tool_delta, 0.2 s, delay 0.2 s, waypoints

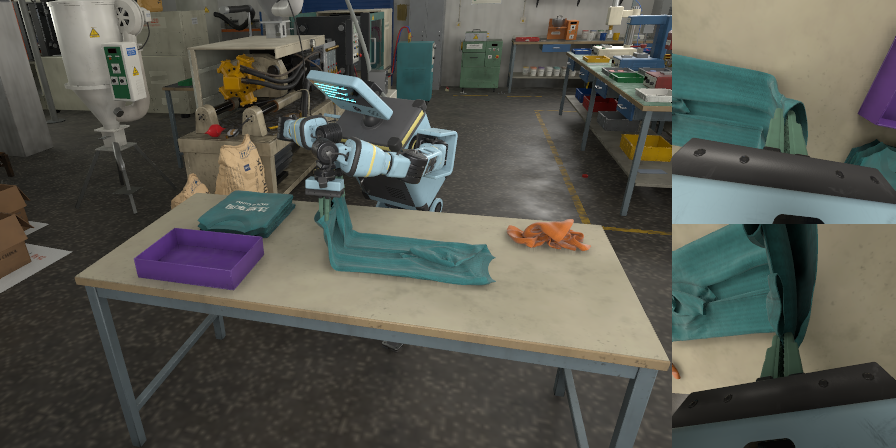R -2 614 1548, 17 97 -19, -95 21 23, 4. L -54 616 1364, -4 99 -10, -96 -1 27, 3. Base. Camera 788, -1 43 90, 100 3 0

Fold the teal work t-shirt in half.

R500500500500500500499 L500500500500500500497 B474556500
